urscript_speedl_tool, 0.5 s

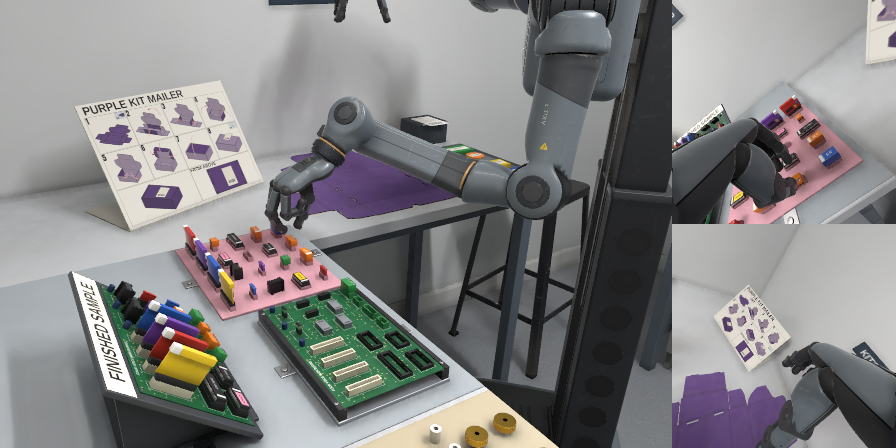R 64 103 1462, 0 100 0, -96 0 28, 96, tips 17 -13 122, 29 106 123, 6 107 125, -18 107 121. L -87 433 982, -9 100 -3, 86 9 50, 18, tips 17 -30 123, 25 -64 125, 6 -64 124, -13 -40 67. Base. Camera 1342, 0 41 91, 100 0 0

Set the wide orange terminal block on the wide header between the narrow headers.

speedl(in_tool([0.000, 0.000, 0.000, 0.00, 0.00, 0.00]), a=5) # right
rq_move(0) # right
set_thumb([0.000, 0.000, 0.000]) # right
set_index([0.000, 0.000, 0.000]) # right
set_middle([0.000, 0.000, 0.000]) # right
set_ring([0.000, 0.000, 0.000]) # right
speedl(in_tool([0.001, 0.002, 0.006, 0.00, 0.00, 0.00]), a=5) # left
rq_move(208) # left
set_thumb([0.000, 0.000, 0.000]) # left
set_index([0.000, 0.000, 0.000]) # left
set_middle([0.000, 0.000, 0.000]) # left
set_ring([0.000, 0.000, 0.000]) # left
set_base([0.000, 0.000, 0.000])
